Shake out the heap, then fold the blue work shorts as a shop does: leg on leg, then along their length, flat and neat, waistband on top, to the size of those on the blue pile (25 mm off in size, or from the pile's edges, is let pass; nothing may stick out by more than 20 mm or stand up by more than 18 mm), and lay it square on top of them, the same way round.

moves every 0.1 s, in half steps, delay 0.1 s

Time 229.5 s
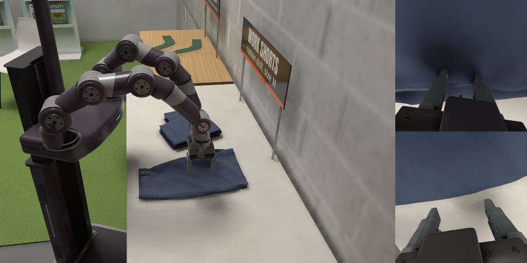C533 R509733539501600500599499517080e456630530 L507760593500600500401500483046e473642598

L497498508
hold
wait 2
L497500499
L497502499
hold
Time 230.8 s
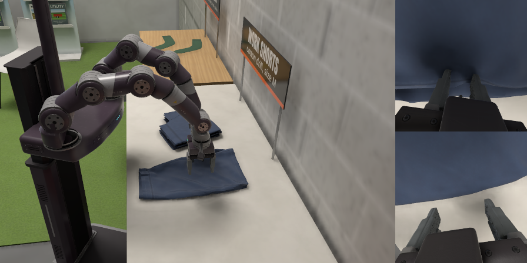C533 R509733539501600500599499517080e456630530 L507761594500600500401500483036e473643600

hold
hold
L497498499500500500490
hold
hold
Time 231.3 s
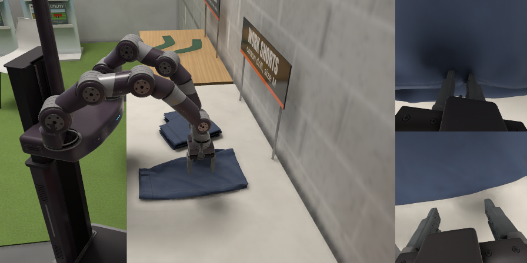C533 R509733539501600500599499517080e456630530 L507761594500600500401500483023e473643600

hold
hold
hold
L498500501
hold
L497500499
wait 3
L497498503
L497498508
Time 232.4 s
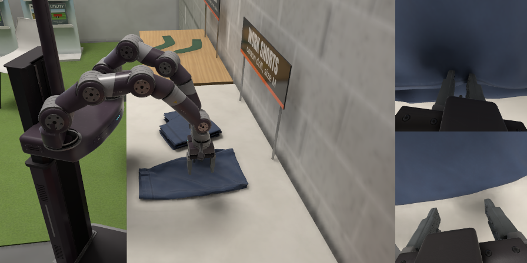C533 R509733539501600500599499517080e456630530 L507761594500600500401500483023e473643600

L497498510
L497500510
L495500509
L495498509
hold
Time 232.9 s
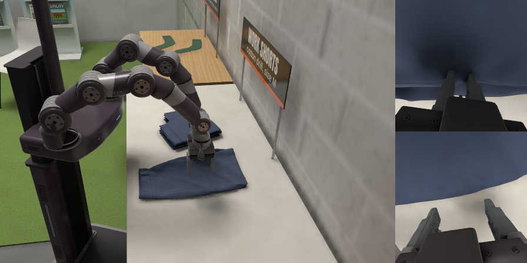C533 R509733539501600500599499517080e456630530 L507761596500600500401500483023e473643601

hold
hold
L497500499500500500490
L497498499500500500490
L498498501500500500497
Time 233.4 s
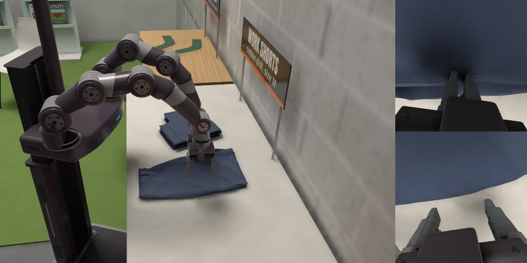C533 R509733539501600500599499517080e456630530 L507761597500600500401500483014e473643601

hold
hold
hold
L497500499500500500495
L497500499500500500495
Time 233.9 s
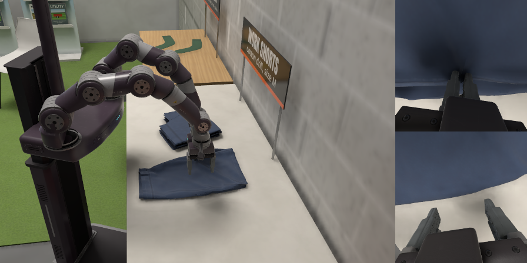C533 R509733539501600500599499517080e456630530 L507761597500600500401500484003e473642602

hold
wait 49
L498494501
L499488503
L499486503
L498488505
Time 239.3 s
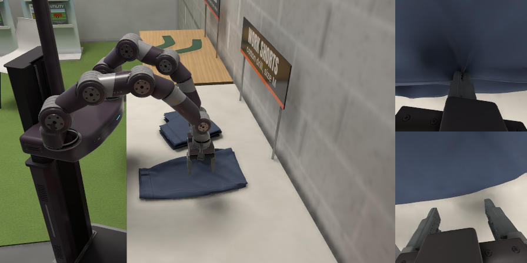C533 R509733539501600500599499517080e456630530 L507760597500600500401500484003e473642602

L497492508
L496496510
L496498512
L496498512
L496498510
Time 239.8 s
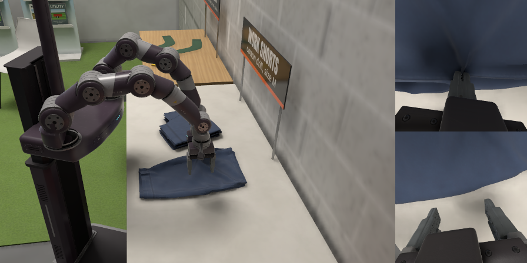C533 R509733539501600500599499517080e456630530 L506759600500600500401500484003e472640603

L496498510
hold
hold
hold
L497496499
L498486501
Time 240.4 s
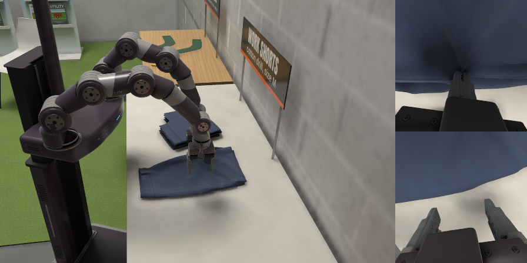C533 R509733539501600500599499517080e456630530 L506759601500600500401500484003e472640605

L498476501
L497468503
L497468503
L498476505
L499488507
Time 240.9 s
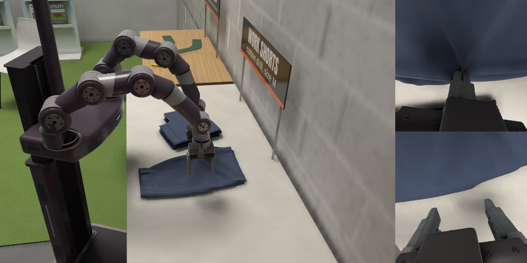C533 R509733539501600500599499517080e456630530 L506752602500600500401500484003e471635605

L496496510
L495500515
L494502517
L494504517
L494508513
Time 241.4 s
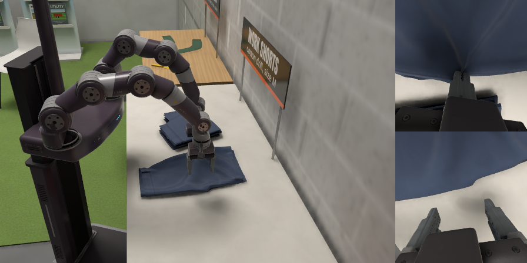C533 R509733539501600500599499517080e456630530 L505752606500600500401500484003e471634607

L497510508
L498516505
L497520503
L497520503
L499516503
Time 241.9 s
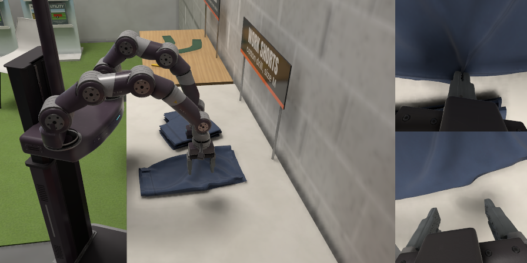C533 R509733539501600500599499517080e456630530 L505757608500600500401500484003e472637609

L498508501
hold
hold
hold
R500506504 L499498498500500500507
R502514510500500500497 L499496498500500500517
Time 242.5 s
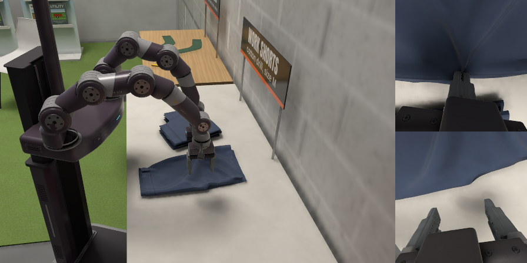C533 R509733539501600500599499517080e456630530 L505759608500600500401500484003e472639609

R505520517 L497494499
R506524521 L497494499500500500510
R507530523 L497494499
R508532525 L499492498500500500514
R509534527502500499500 L499488498
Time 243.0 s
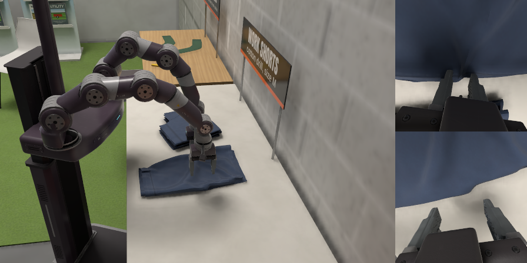C533 R511739544500600500599500517077e458637533 L505758608500600500401500484030e472639609

R509534527502500499496 L500486496502500499514
R507534523 L499486492
R506532521500500500500 L500486489500500500514
R505528517 L500486489
R503526512 L500490489
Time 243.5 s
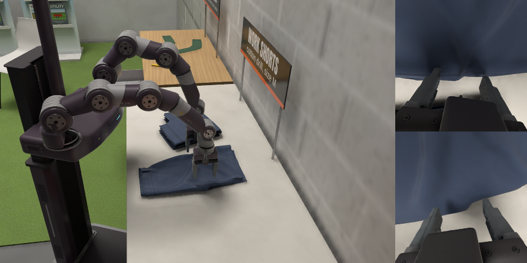C533 R514748551500600500599500517073e460648537 L505755607500600500401500483072e471636608

R501522508 L500496489
R500522504 L501502491
R499520503 L500508494
R499520503 L500514494
R499518503 L500516494
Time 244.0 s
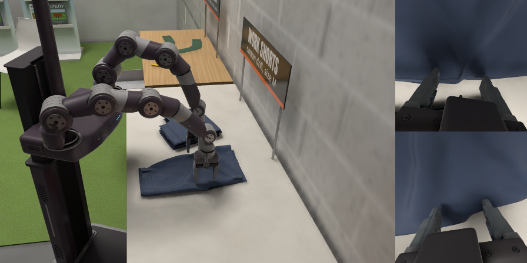C533 R515755553500600500599500517073e461656539 L506755605500600500401500484072e472637607

R499514503 L500514494
R498512501 L499510496
R498508501 L499508496
R497504499500500500497
R497500499500500500509
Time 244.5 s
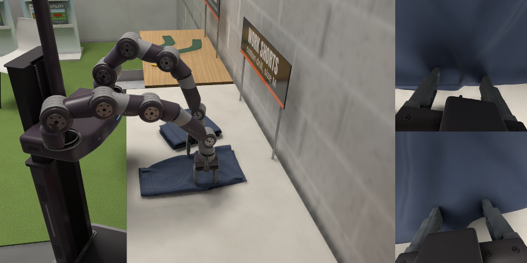C533 R515759554500600500599500517073e461660539 L506759604500600500401500484072e473640606

hold
hold
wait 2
R497500499 L497502499
R497504499 L497506499
R497506499 L497506499
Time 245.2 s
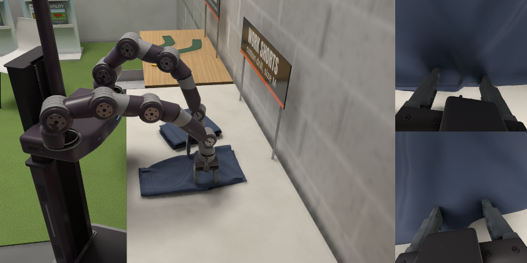C533 R515759554500600500599500517072e461661539 L506759603500600500401500484072e473641606

R497506499 L499504498
hold
hold
L497498499
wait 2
R497502497 L497500499
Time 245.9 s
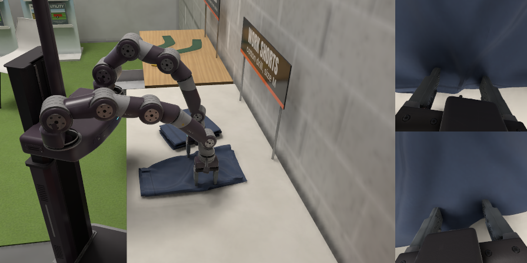C533 R515761554500600500599500517072e461662539 L506761603500600500401500484072e473642606

hold
L499500498
R496500500
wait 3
R497500499 L497500499
R497502499 L497502499
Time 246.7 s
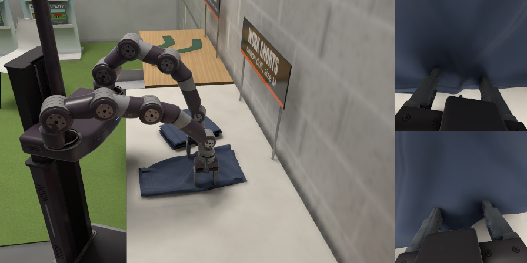C533 R515761554500600500599500517072e461662539 L507761603500600500401500484072e473642606

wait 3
R497502499 L497502499
hold
L497502499
L497502499500500500500
hold
hold
R497504499 L497504499500500500500
L497506499
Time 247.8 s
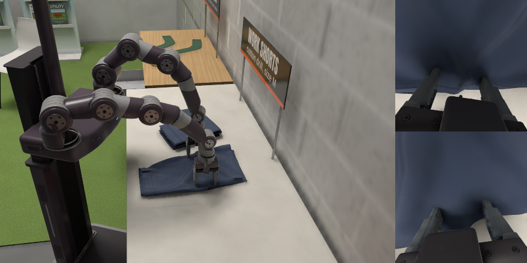C533 R515761554500600500599500517072e461663539 L506761603500600500401500483072e473642606

hold
hold
R497504499500500500490 L497506499500500500490
R497504499500500500490 L497506499500500500490
R497504499500500500490 L497506499501500502492
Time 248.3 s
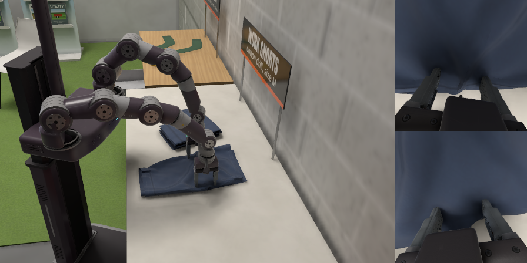C533 R515761554500600500599500517062e461663539 L507762603501600500401501483062e473643606

R497504499500502500490
hold
L496506500
R497504497500500500490 L496506500500500500490
R497504497500500500490 L496506500500500500490
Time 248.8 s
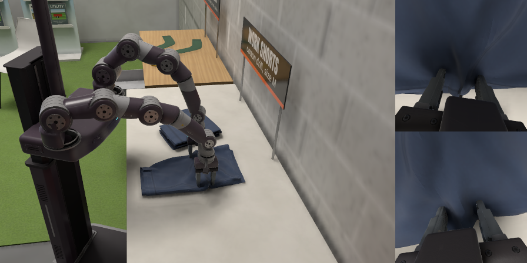C533 R515761554500600500599500516053e461663539 L507762603500600500401501483054e474643606

R497504499500500500494 L496506500500500500492
hold
hold
hold
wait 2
R497504499500500500481 L496506500501500502482
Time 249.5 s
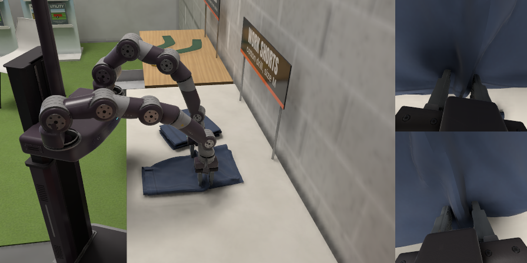C533 R515761554500600500599500516037e461663539 L507762603501600500401501483037e473643606

hold
hold
hold
R497504497501498502491 L496506500500500500490
R497504497501498502491 L496506500500500500490
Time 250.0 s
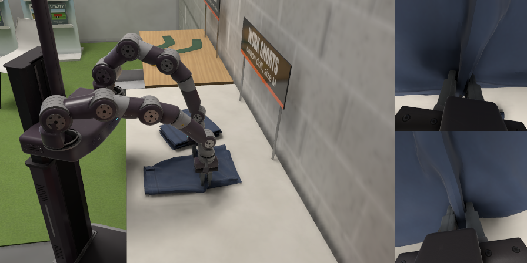C533 R515761554500600500599500516019e461663539 L507761603501600500401501483020e473643606

R497504499500500500493 L496508500501500502493
R497504499500500500493 L496508500501502502493
R497504497500500500495 L496508500501502502493
R499506496500500500495 L496508500500500500493
R499506498500502500495 L496508500500500500494
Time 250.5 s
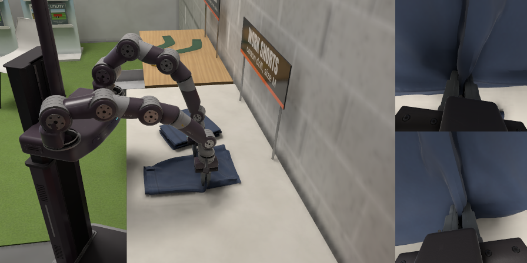C533 R515761554500600501599500517010e461663539 L507761603501600500401501484013e473643605

hold
R499504498500500500500
hold
hold
R499498498 L496500500
R499492496 L496494501
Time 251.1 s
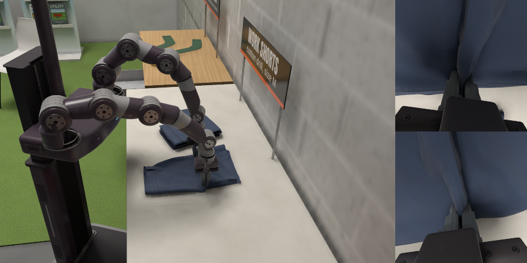C533 R515761554500600501599500517010e461663539 L507761603501600500401501483012e473642606

R499482498 L498484501
R499472498 L498476501501500502500
R497466497 L496468500
R497462497 L496464500
R499460496 L496462500
